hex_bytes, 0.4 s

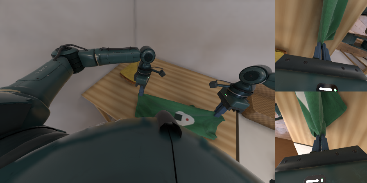R 380 414 183, -10 96 -26, 31 28 91, 4. L 21 414 304, -8 96 -26, -31 -28 -91, 5. Base. Head 14 53. Camera 1276, 0 79 61, 100 0 0

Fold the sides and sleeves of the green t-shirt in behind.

8029B48F98E88067FDFFF7FF65B8F67157F97FDEFB800800800800800
